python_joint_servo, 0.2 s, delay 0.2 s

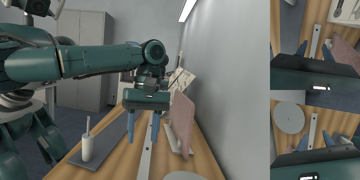R joints 86 30 -76 68 -108 103 102, 589 -247 138, 6 -17 -98, -92 -38 1, 50. L joints 86 19 -77 58 -103 101 126, 595 159 119, 0 8 -100, 100 -3 0, 50. Torso joints 348. Base. Camera 615 -601 337, -16 96 -22, 98 19 11
right.servo_j([1.508, 0.532, -1.318, 1.183, -1.886, 1.805, 1.775])
right.gripper.move(0.050)
left.servo_j([1.504, 0.332, -1.343, 1.016, -1.795, 1.760, 2.192])
left.gripper.move(0.050)
torso.move(0.348)
base.move(0.000, 0.000, 0.000)

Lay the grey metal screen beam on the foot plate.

right.servo_j([1.423, 0.500, -1.278, 1.001, -1.868, 1.720, 1.996])
left.servo_j([1.457, 0.327, -1.349, 0.996, -1.812, 1.704, 2.235])
